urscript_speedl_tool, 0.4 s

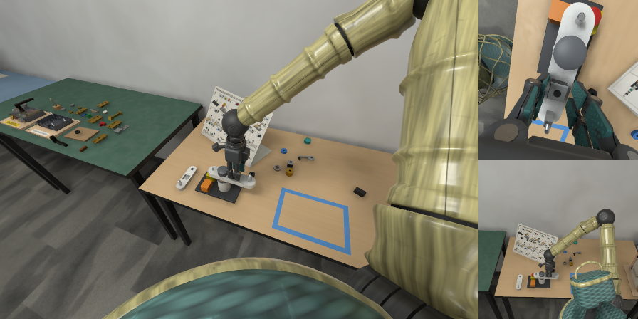R -12 548 478, 0 100 1, 37 0 93, 39. Base. Head -16 45. Camera 697, 0 71 71, 100 0 0

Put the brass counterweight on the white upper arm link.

speedl(in_tool([-0.108, 0.106, -0.098, 0.00, 0.01, 0.64]), a=5)
rq_move(151)
set_base([0.000, 0.000, 0.000])
set_head([0.00, 0.00])
